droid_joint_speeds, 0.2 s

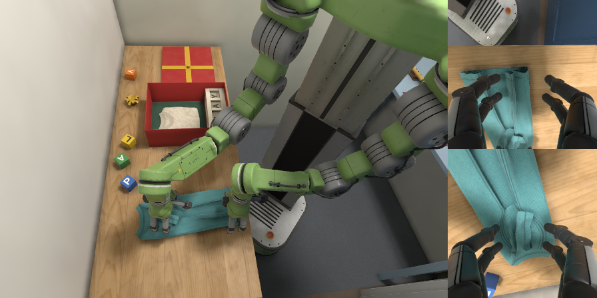R joints 4 -2 51 56 132 133 97, 530 -228 52, 0 1 -100, 87 50 1, 72, tips 18 -44 147, 18 44 147, -18 44 147, -18 -44 147. L joints -41 -4 30 89 115 148 22, 394 -51 54, 9 3 -100, 73 67 8, 73, tips 18 45 147, 18 -44 147, -18 -44 147, -18 44 147. Torso joints 724. Base. Camera 673 25 894, -47 -26 -84, -61 79 10

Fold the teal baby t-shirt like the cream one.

[-0.17, 0.18, -0.01, -0.30, -0.35, 0.19, 0.07, 0.38, 0.000, -0.009, 0.000, 0.000, 0.005, 0.000, 0.000, 0.005, 0.000, 0.000, -0.005, 0.000, 0.23, -0.11, 0.45, -0.28, -0.23, 0.48, -0.77, 0.36, 0.000, 0.016, 0.000, 0.000, -0.014, 0.000, 0.000, -0.018, 0.000, 0.000, 0.014, 0.000, 0.000, 0.000, 0.000, 0.00]
